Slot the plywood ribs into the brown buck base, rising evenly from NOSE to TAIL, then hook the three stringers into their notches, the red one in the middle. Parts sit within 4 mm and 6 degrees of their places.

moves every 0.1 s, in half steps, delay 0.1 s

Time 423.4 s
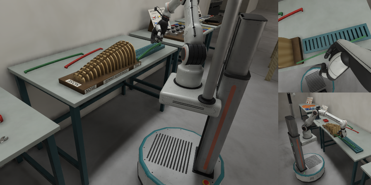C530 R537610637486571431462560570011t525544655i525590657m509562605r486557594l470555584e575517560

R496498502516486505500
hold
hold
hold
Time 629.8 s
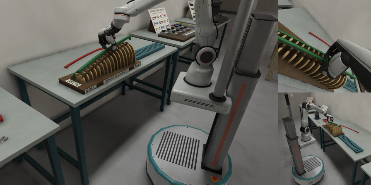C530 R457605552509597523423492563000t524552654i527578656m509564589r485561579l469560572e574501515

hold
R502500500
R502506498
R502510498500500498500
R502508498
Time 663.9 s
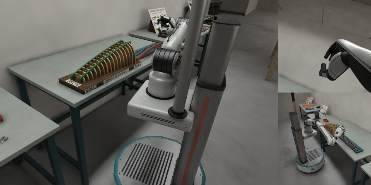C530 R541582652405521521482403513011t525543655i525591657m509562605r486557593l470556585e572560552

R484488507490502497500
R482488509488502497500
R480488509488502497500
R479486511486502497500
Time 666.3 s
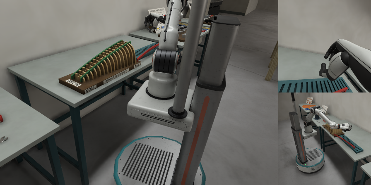C530 R521590666449581529459448575012t525543655i525591657m509562605r486557593l470556585e551520532

R520490499521508447500
R524482499523506443500
R528474498525504441500
R528468496525500441500
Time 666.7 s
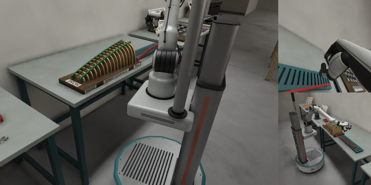C530 R528589667485588545444455570012t525543655i525591657m509562605r486557593l470556585e545512523

R530462496525500441500
R532454494525500443500
R534448492523500443500
R534444492519500443500
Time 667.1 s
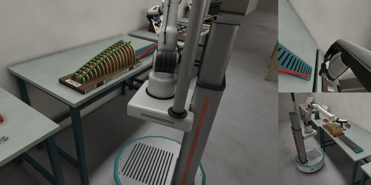C530 R537579667522576561427471562012t525543655i525591657m509562605r486557593l470556585e541507513

R536440492519502445500
R537436490519504447500
R541434488517508451500
R543434486514512455500
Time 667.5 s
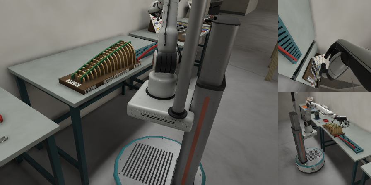C530 R547565666550551570421494561012t525543655i525591657m509562605r486557593l470556585e539503504

R547438487512516463500
R553442489508520471500
R559454489505524482500
R564470490502528494500
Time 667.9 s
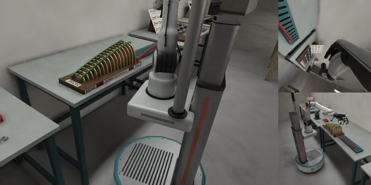C530 R562550663571530564432508573012t525543655i525591657m509562605r486557593l470556585e538501499

R560486495498530506500
R552504497495528514500
R542514496493526518500
R534520496493522520500
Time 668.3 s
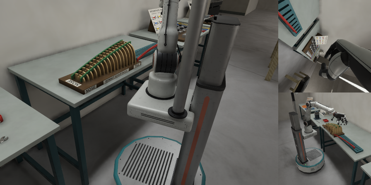C530 R574551662580539546448506585012t525543655i525591657m509562605r486557593l470556585e538503503

R528522496493520520500
R522526495491518521500
R514530493489516523500
R506532494489514523500
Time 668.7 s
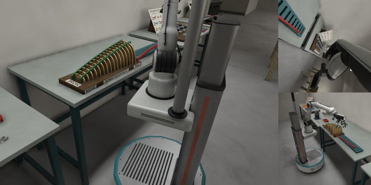C530 R579557660578553533458505591012t525543655i525591657m509562605r486557593l470556585e539504507

R502534494487512523500
R496534494487508523500
R490536493485506525500
R482538493483504525500
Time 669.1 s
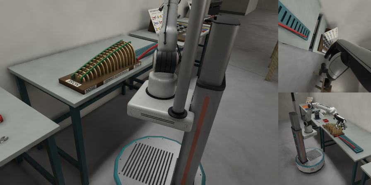C530 R578566659570569521464508593012t525543655i525591657m509562605r486557593l470556585e540506512

R476538495481500523500
R470538496479496523500
R466536494479492523500
R462532494479488523500
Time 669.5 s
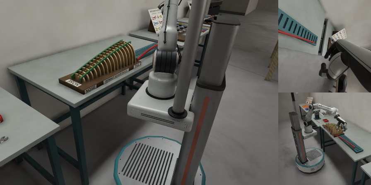C530 R571575657556582510461515591012t525543655i525591657m509562605r486557593l470556585e542510518

R458528494481486523500
R458524496483486523500
R456520496485484521500
R456516496487482521500
